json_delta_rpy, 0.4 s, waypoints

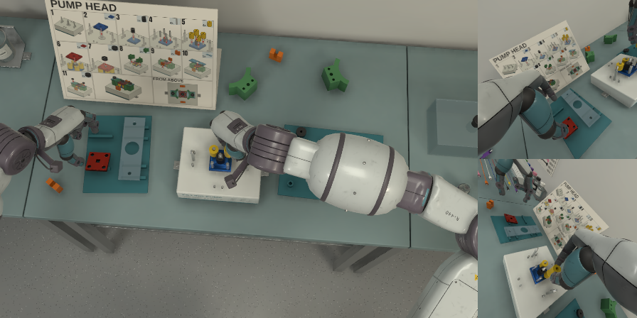R 694 68 186, 0 0 -100, 77 64 -1, 7, tips 22 39 153, 23 77 155, 9 55 79. L 683 413 159, -5 -20 -98, -97 24 0, 43, tips 21 -15 153, 21 -101 154, 8 -55 93. Base. Camera 250 21 1437, 32 2 -95, 8 -100 1

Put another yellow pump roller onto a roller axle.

{"right": {"position": {"x": -14.3, "y": 42.1, "z": -29.2}, "rotation": {"roll": 0.1, "pitch": 0.1, "yaw": 5.0}, "grip": 0.00, "thumb": {"thumb_x": 1.0, "thumb_y": 8.0, "thumb_z": -2.0}, "index": {"index_x": 1.0, "index_y": -8.5, "index_z": -2.2}, "middle": {"middle_x": 0.0, "middle_y": 0.1, "middle_z": 0.0}}, "left": {"position": {"x": 0.2, "y": -0.4, "z": 0.3}, "rotation": {"roll": -0.1, "pitch": 0.0, "yaw": 0.0}, "thumb": {"thumb_x": 0.0, "thumb_y": 0.4, "thumb_z": 0.0}, "index": {"index_x": 0.0, "index_y": 0.3, "index_z": 0.0}, "middle": {"middle_x": 0.0, "middle_y": 0.0, "middle_z": 0.1}}, "base": {"forward": 0.0, "left": 0.1, "turn_left": 0.0}}
